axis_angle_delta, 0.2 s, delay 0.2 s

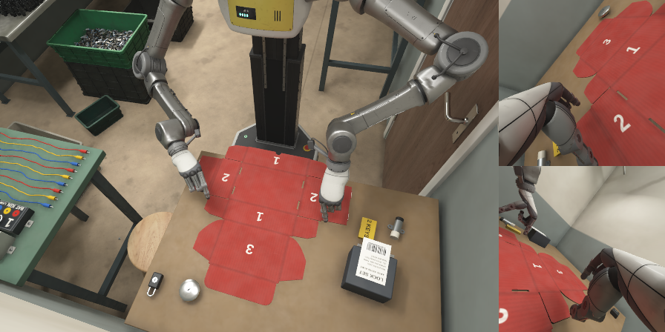R 645 -57 924, 44 44 -79, 55 56 62, 35, tips 13 15 134, 16 86 135, 7 47 80, -11 43 72. L 573 338 909, -14 18 -97, -99 6 15, 73, tips 9 10 133, 16 -110 135, 7 -47 80, -11 -43 72. Base. Camera 1036 279 1808, -49 -21 -84, -28 96 -7

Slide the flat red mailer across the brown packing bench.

right position: 0.1 0.0 -2.6; gripper: 3.5; thumb: 0.0 0.0 0.0; middle: 0.0 0.0 0.0; ring: 0.1 0.0 0.0
left position: 0.1 0.0 -2.6; gripper: 7.3; thumb: 0.0 0.0 0.0; index: 0.0 -0.2 0.0; middle: 0.0 0.0 0.0; ring: 0.0 0.0 0.0
base: 0.0 0.0 0.0
